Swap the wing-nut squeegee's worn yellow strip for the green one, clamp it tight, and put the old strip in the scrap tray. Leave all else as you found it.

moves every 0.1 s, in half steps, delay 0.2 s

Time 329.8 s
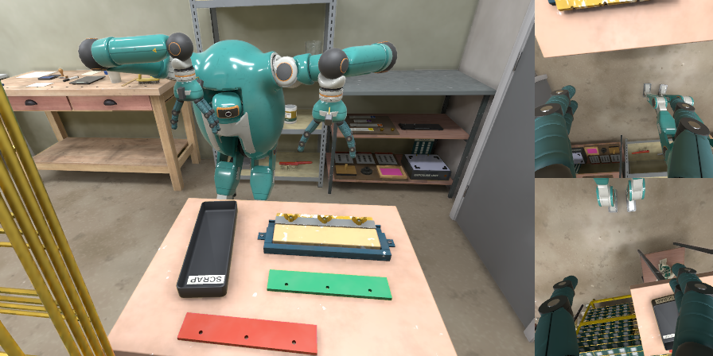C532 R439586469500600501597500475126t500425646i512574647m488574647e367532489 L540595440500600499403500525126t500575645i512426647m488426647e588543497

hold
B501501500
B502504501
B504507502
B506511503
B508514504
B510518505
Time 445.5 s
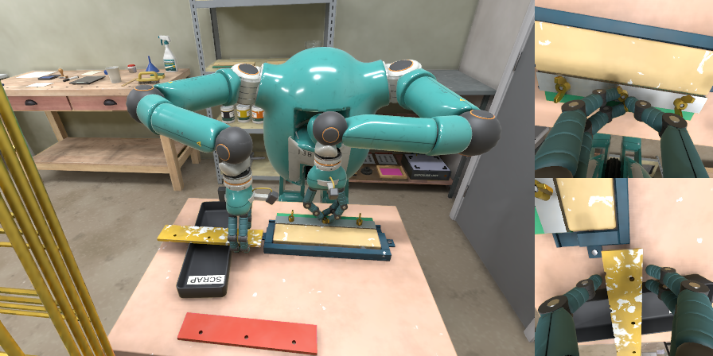C532 R483618379500600500489500401061t500461645i512538647m488539647e425552425 L533618394500600500400500509001t500510643i512488646m488497642e607564393

L505500497502582499500t500488495i500513495
L505500497502582499500t500490496i500510496m500501500
L504500495500582500500t500492496m500499500
L504502495500582500500t500493497i500509497m500499501
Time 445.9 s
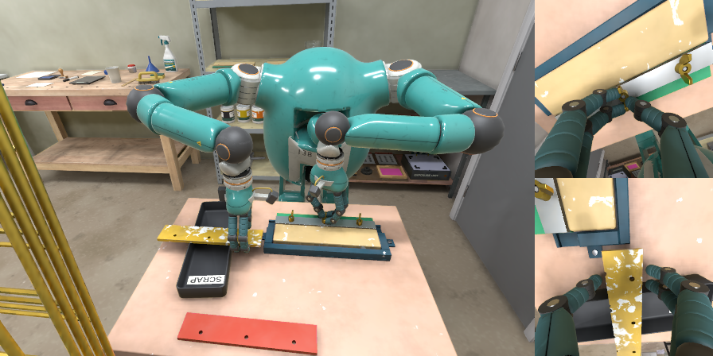C532 R483618379500600500489500401061t500461645i512538647m488539647e425552425 L534618394500600500424500565001t500511644i512488646m488496643e608563393

L503502493502582499500t500494498i500507498m500498501
L501500494502582499500t500494498
L501500494501582502500t500495498
L500502493501582502500t500495498i500506498m500498501
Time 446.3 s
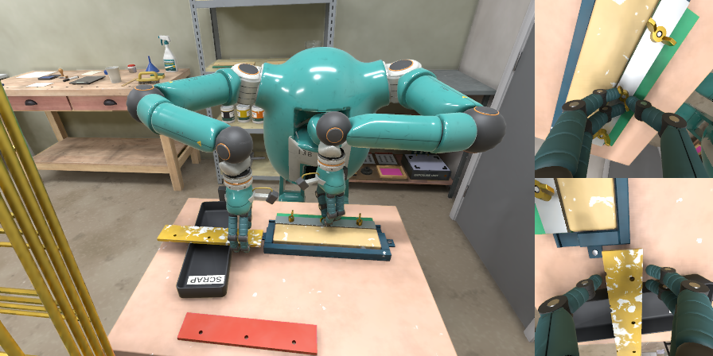C532 R483618379500600500489500401061t500461645i512538647m488539647e425552425 L534618393500600500477500597003t500512644i512488646m488495644e608562393

L498502494500584500500t500496498i500505498
L497502495500584500500m500498501
L497502495502582499500
L497502495502584499500t500493497i500507497
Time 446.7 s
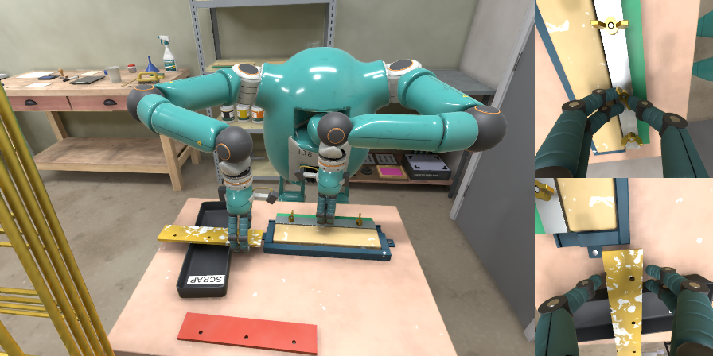C532 R484618379500600500489500401061t500461645i512538647m488539647e425552425 L534618392500600500539500592006t500513645i512487646m488493645e609561393

L497502495500578500500t500491497i500509497m500501499
R499500498 L498502497500548500500t500489495i500510496m500503498
L499502498500520500500t500488495i500512496m500504498
R500500500 L500500500500494500500t500487495
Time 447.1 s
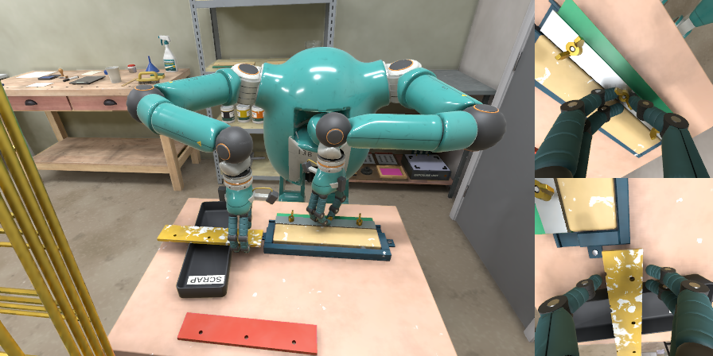C532 R484618379500600500489500401061t500461645i512538647m488539647e425552425 L534618392500600500582500557008t500515645i512485647m488493645e608561393

hold
hold
L499500498
hold
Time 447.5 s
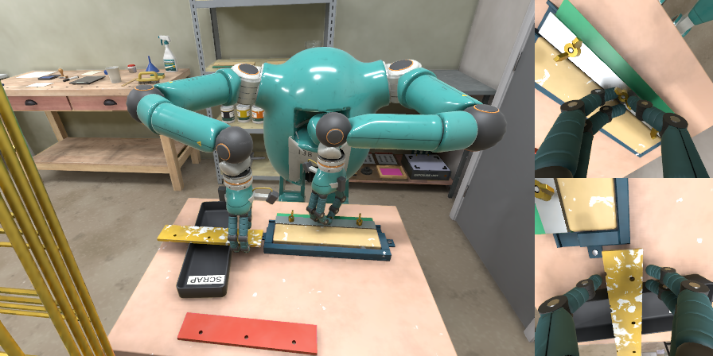C532 R484618379500600500489500401061t500461645i512538647m488539647e425552425 L534618392500600500581500559005t500513645i512485647m488496643e608561393

Rt500505500i500495500m500495500 L499500498500500500500t500493497i500508497
L499500498500490500500t500498499i500502499
Rt500505500i500495500m500495500 L499498498498482501500t500501500i500499500m500499500
Rt500505500i500495500m500494500 L499492498498480501500t500502500i500497500m500497500
Rt500505500i500495500m500494500 L499482498500478500500t500503500i500496500m500496500
Rt500505500i500495500m500494500 L499468498500476500500t500505500i500494500m500491501
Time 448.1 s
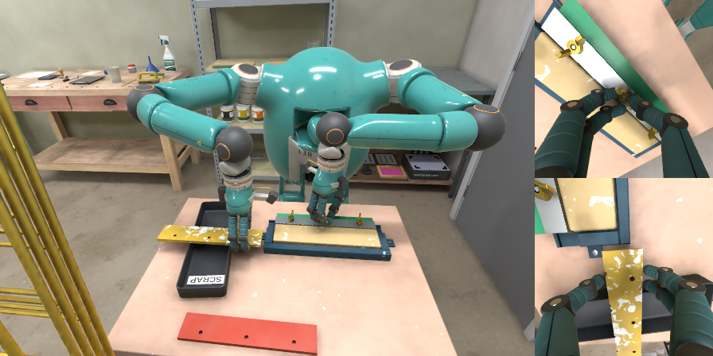C532 R483618379500600500489500401053t500465646i512534647m488535647e425552425 L534618392500600500576500564006t500514645i512485647m488496643e608561393

Rt500502500i500499500m500498500 L500462500500480500500t500515500i500487500m500481503
Rt500514496i500490497m500490497 L501466502500490500500t500522500i500480500m500472503
Rt500525492i500482495m500481495 L511470502t500523500i500478500m500470502
Rt500531488i500477493m500476492 L540470503t500516500m500478501
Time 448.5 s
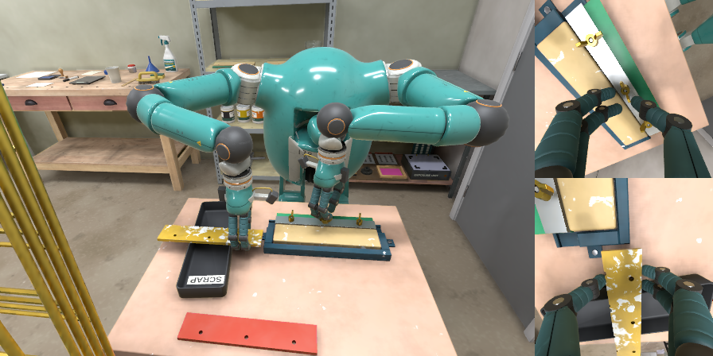C532 R483618379500600500489500401047t500467646i512531647m488531647e425552425 L534611392500600500565500576020t500521645i512479647m488488644e608558393

L570470502
Rt500530489i500476493m500475492 L594472501
Rt500529489 L606472503
L608472504
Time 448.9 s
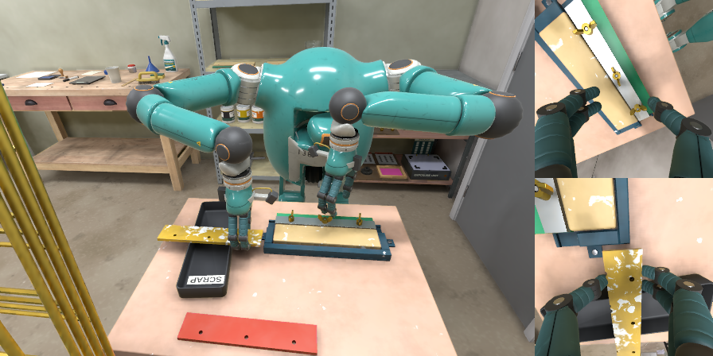C532 R483618379500600500489500401042t500471645i512530646m488530646e425552425 L542605392500600499564501577067t500543645i512458647m488459646e616554395

L608472504m500499500
L608472504
L605474504e590474566
L595476503502500499500e576472565
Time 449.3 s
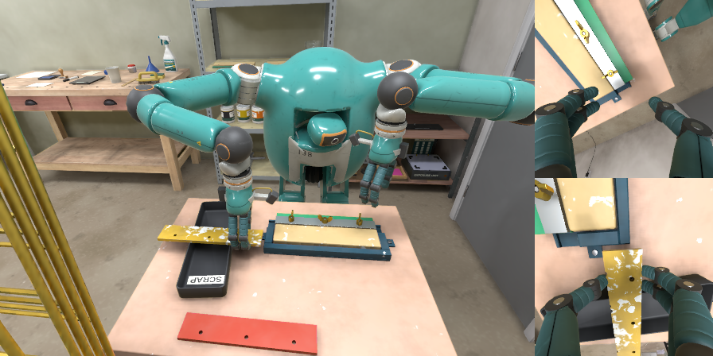C532 R483618379500600500489500401042t500471645i512530646m488530646e425552425 L566598393500600499564501577069t500544645i512457647m488458646e639550404

L578480502
L553486501
L532492501
L512496500
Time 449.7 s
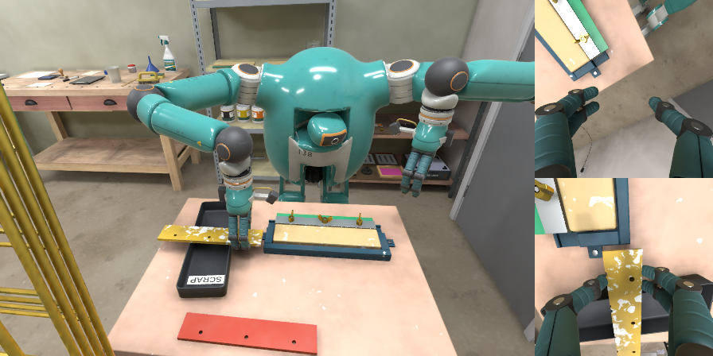C532 R484618379500600500489500401042t500471645i512530646m488530646e425552425 L586593394500600500564501577069t500544645i512457647m488457646e656545418

hold
L499500498
hold
hold
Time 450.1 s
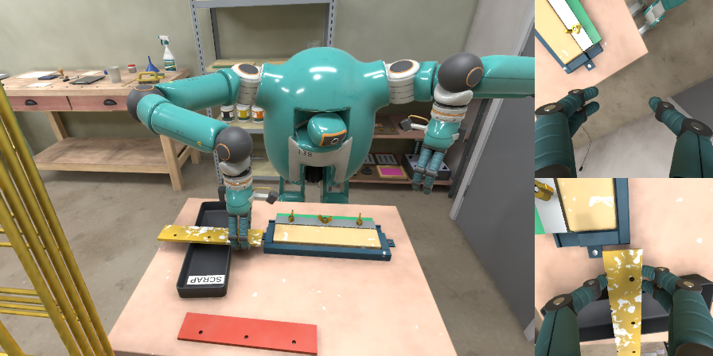C532 R483618379500600500489500401042t500471645i512530646m488530646e425552425 L591592394500600500564500577069t500544645i512457647m488457646e659544421

R500492500501500502500
R500482500500498504500
R498476504500492504500
R494476509500484504500
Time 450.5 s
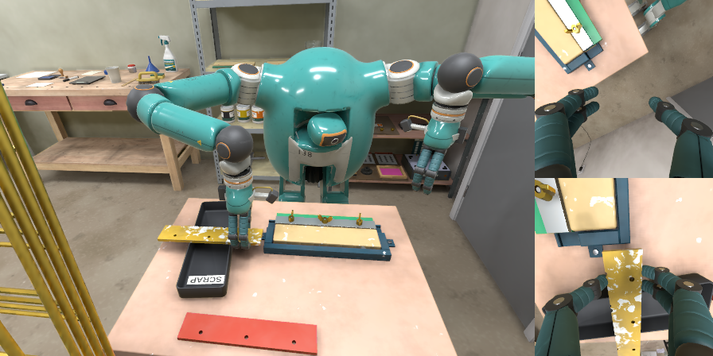C532 R483617379499600501489501401042t500471645i512530646m488530647e425552425 L590592394500600500564500577069t500544645i512457647m488457646e659544421

R488482515499470503500
R483492521499456503500
R477498524501448502500
R476498525500446500500
